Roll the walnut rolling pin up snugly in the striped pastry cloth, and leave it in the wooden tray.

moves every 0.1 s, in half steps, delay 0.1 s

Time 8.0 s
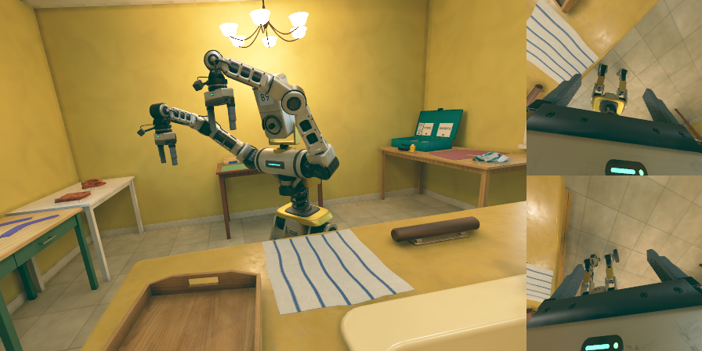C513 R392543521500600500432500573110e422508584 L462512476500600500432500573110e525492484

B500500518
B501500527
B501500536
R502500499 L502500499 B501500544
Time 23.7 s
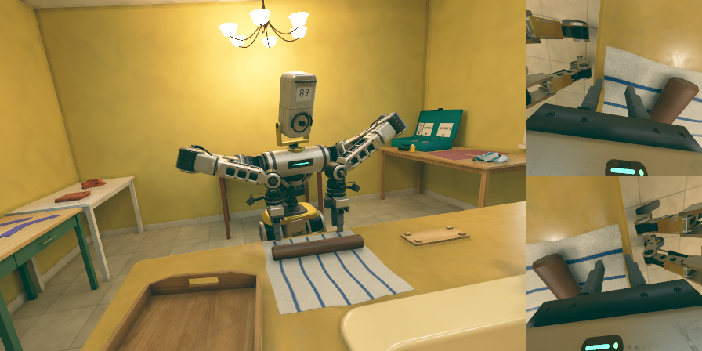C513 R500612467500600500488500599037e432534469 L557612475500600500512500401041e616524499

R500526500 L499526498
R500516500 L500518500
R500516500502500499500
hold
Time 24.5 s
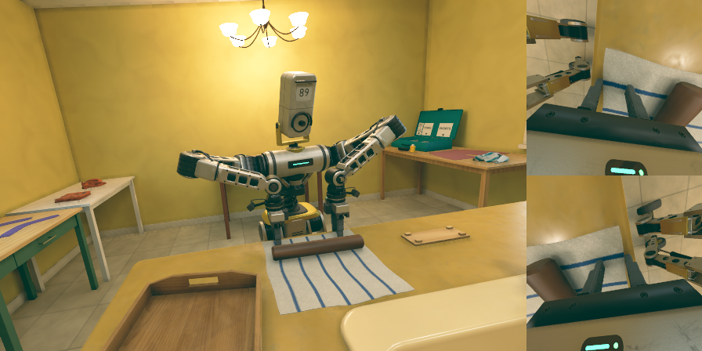C513 R500616467500600499488501599037e432538468 L557616475500600500512500401041e615526497

R501504494 L502504492
R501504490500500500490 L502504489500498500490
R501504487500500500490 L502504489
R500502488500500500490 L501504487500500500490
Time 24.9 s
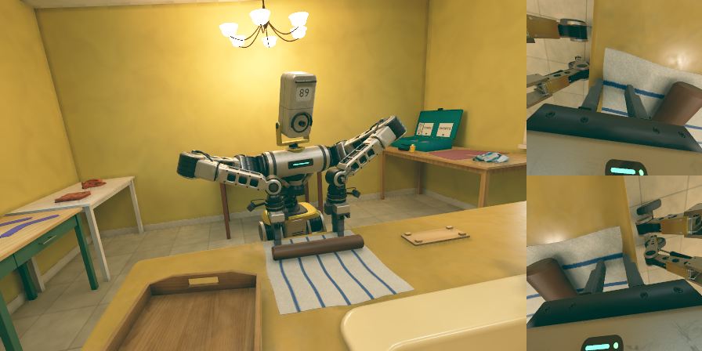C513 R500616466500600500488500599027e432538468 L557616473500600500513500401031e615526497

R501504490500500500492 L501504487500500500490
R501504490500500500490 L502504489500500500490
R502504492500500500492 L502506492500500500490
R502504492500500500491 L503506493500500500490
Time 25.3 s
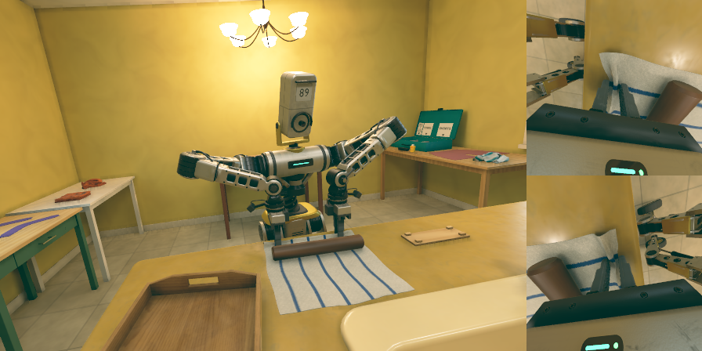C513 R500616464500600500488500599011e432538468 L557616471500600500513500401011e615527496

R501504494500500500494 L502506496500500500494
R499504496 L502506496500500500495
R499504496 L502506496
L502506496
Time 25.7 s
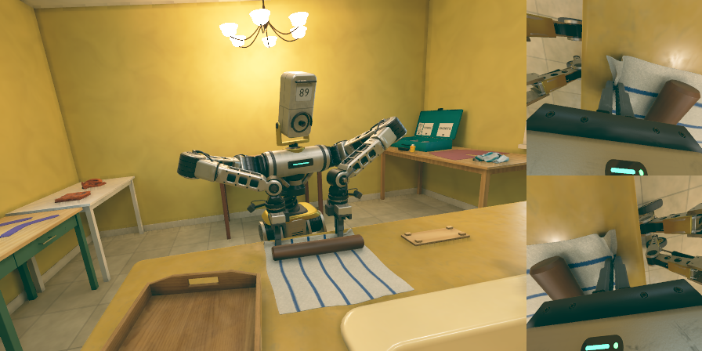C513 R501616463500600500488500599005e432538467 L557616470500600500512500401007e615527496

R499506496 L502504496502500499500
R499506496500500500490
hold
hold
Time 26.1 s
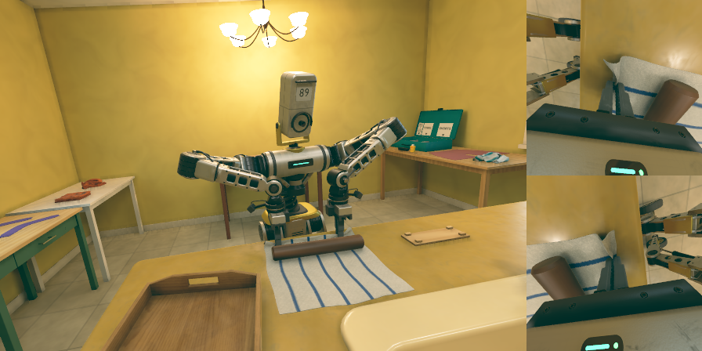C513 R501616463500600500488500599002e432538467 L557616470500600500513500401007e615527496

hold
R499498498 L502498499
R498488497 L502490496
R501472490 L502472492
R501456483499500498500 L502456484
R503448472 L504448473
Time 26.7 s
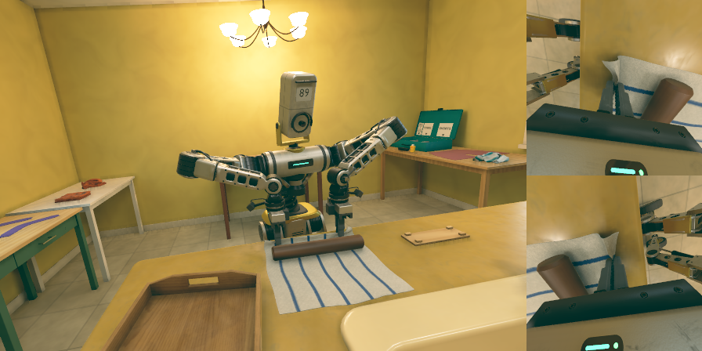C513 R501613462500600500488500599002e432537468 L558614469500600500512500401006e615526497

R504450462 L505450461
R506458448 L506458448
R506466436 L507468438
R508480428e523490487 L509480430
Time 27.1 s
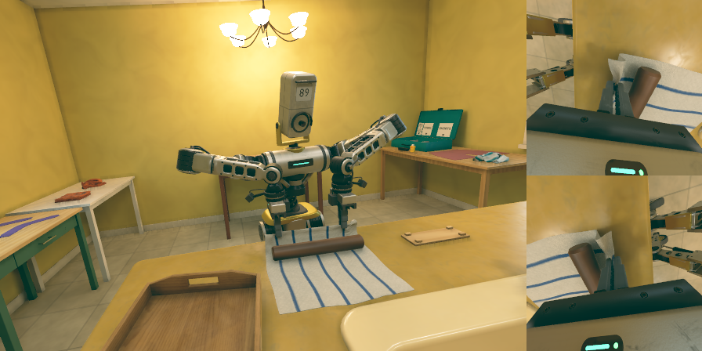C513 R502603453501600500488500599002e432534469 L559603460500600500512500401006e615524498

R508492425e530492483 L510490424
R508500425e530498480 L509500427
R507508431 L508510432
R505518439 L508520440
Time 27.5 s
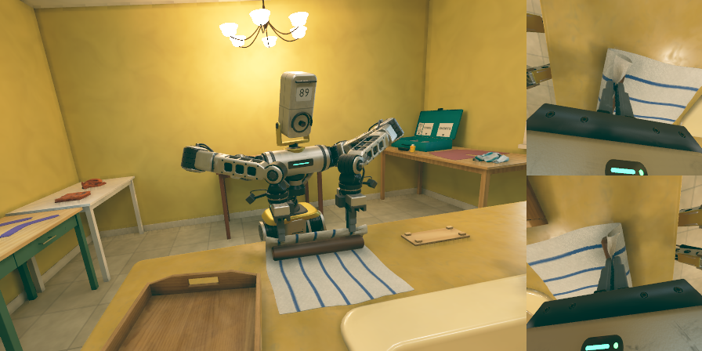C513 R503600437501600500488500599002e438533466 L561600445500600501512501401006e610528493

R506528448 L506526448
R505534461 L505532461
R503536472 L504536473e482522488
R500534486 L503534486e490516492
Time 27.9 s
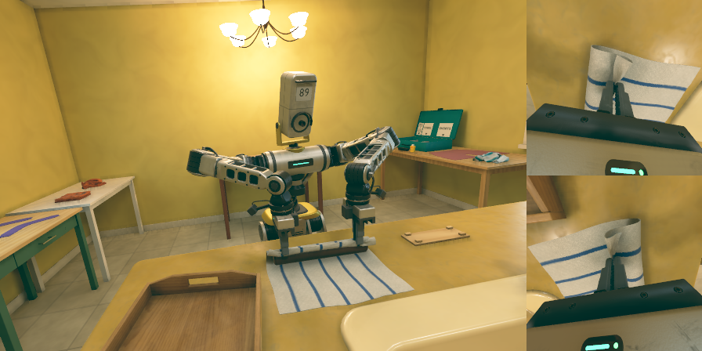C513 R505605426501600500488500599002e443536461 L562605433500600501512501401006e605535489

R499528498500500500500 L501530497e498512497
R498522508 L500524507
R498516516 L498516516
R498508523 L498506523
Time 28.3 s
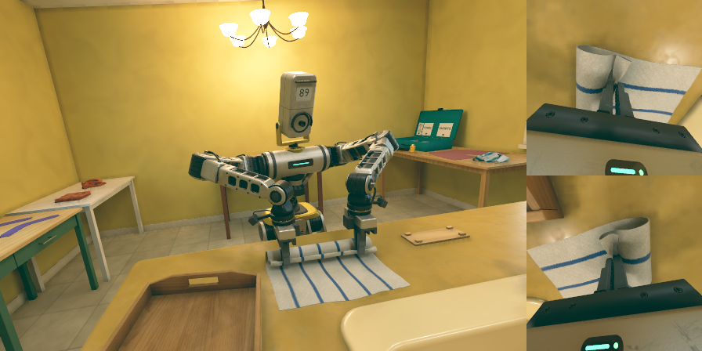C513 R505612425501600500488500599002e444539460 L562612432500600500512500401006e604538487

R496504531 L498502530
R495500537 L495502537
R494500542e482492512 L496500541
R494500545e480492513 L495500547
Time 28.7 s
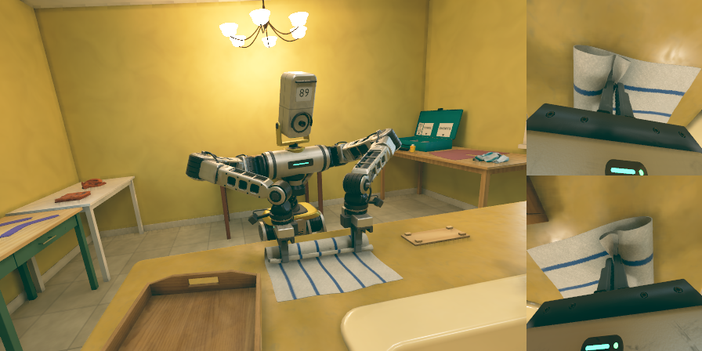C513 R504613431501600500488500599002e441539462 L561613438500600500513500401006e607536489

R493502548e482494512 L495500547
R495502537 L495500537
R497500524 L498500523
L499500510
